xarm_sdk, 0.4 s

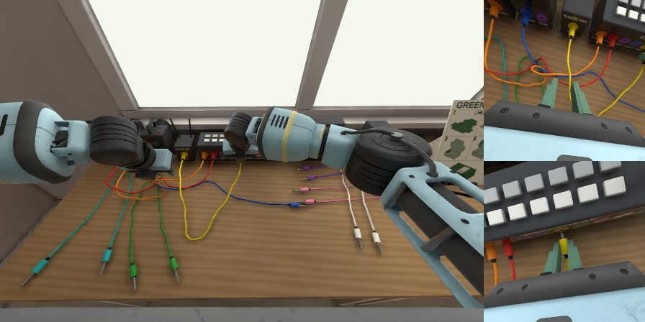R 636 4 59, 40 -1 -92, 1 -100 1, 13. L 508 231 130, 43 0 -90, 1 -100 0, 26. Base. Head 0 46. Camera 183 -1 505, 70 0 -71, 0 -100 0
right.set_servo_cartesian([636.0, 3.6, 59.5, 179.4, -23.3, 0.6])
right.set_gripper_position(102)
left.set_servo_cartesian([508.1, 231.2, 130.1, -179.9, -25.6, 0.3])
left.set_gripper_position(202)
base.move(0.0, 0.0, 0.0)
head.move(0.0, 45.7)

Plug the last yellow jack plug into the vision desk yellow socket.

right.set_servo_cartesian([660.6, 2.7, 59.4, 180.0, -25.1, 0.4])
right.set_gripper_position(1)
left.set_servo_cartesian([512.7, 232.0, 127.4, -180.0, -25.3, 0.3])
base.move(1.0, 0.2, 0.0)
